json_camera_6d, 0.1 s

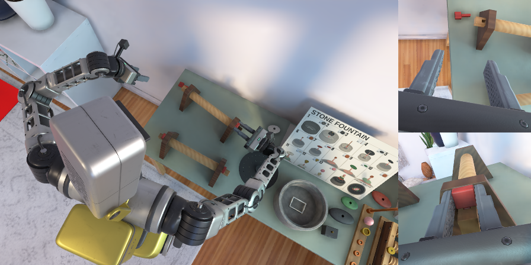R 179 -26 1122, -78 -60 20, 63 -72 29, 26. L -226 -225 953, 41 -5 91, 72 64 -29, 52. Base. Camera 1141, 3 -35 -94
{"right": {"position": [0.179, -0.026, 1.122], "rotation": [0.030, -0.346, -0.938, 0.630, -0.722, 0.286], "gripper": 0.026}, "left": {"position": [-0.226, -0.225, 0.953], "rotation": [0.563, -0.770, -0.301, 0.716, 0.636, -0.288], "gripper": 0.052}, "base": [0.000, 0.000, 0.000]}

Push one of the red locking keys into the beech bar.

{"right": {"position": [0.179, -0.027, 1.122], "rotation": [0.029, -0.347, -0.937, 0.631, -0.721, 0.286], "gripper": 0.048}, "left": {"position": [-0.226, -0.225, 0.953], "rotation": [0.563, -0.770, -0.300, 0.716, 0.636, -0.288], "gripper": 0.052}, "base": [0.000, 0.000, 0.000]}
